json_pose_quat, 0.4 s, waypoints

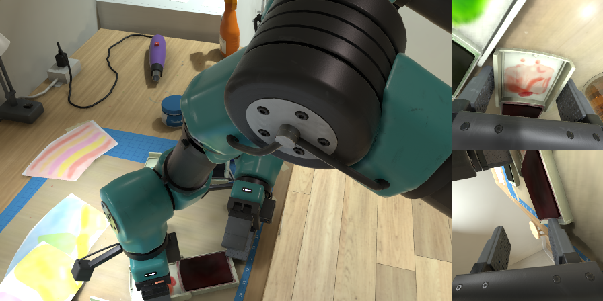R 524 81 803, -3 91 -40, 2 -40 -92, 54. L 638 164 768, -6 -4 -100, 54 -84 0, 86. Camera 386 549 1434, 24 -72 -65, -95 -32 1
{"right": {"position": [0.524, 0.081, 0.803], "rotation": [0.547, -0.837, -0.017, 0.009], "gripper": 0.054}, "left": {"position": [0.638, 0.164, 0.768], "rotation": [0.010, 0.960, 0.279, -0.032], "gripper": 0.086}}

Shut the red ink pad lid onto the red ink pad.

{"right": {"position": [0.524, 0.081, 0.798], "rotation": [0.544, -0.839, -0.014, 0.011], "gripper": 0.056}, "left": {"rotation": [0.010, 0.960, 0.279, -0.036], "gripper": 0.079}}
